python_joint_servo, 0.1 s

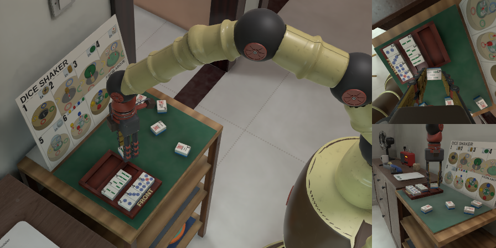R joints -10 35 28 73 0 43 -48, 692 116 85, 1 0 -100, 84 -54 1, 41. Torso joints 252. Camera 196 887 1396, 23 -56 -79, -90 -42 4
arm.servo_j([-0.172, 0.603, 0.490, 1.276, 0.003, 0.758, -0.834])
arm.gripper.move(0.041)
torso.move(0.252)

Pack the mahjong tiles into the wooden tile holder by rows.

arm.servo_j([-0.204, 0.571, 0.511, 1.316, 0.004, 0.729, -1.086])
arm.gripper.move(0.035)
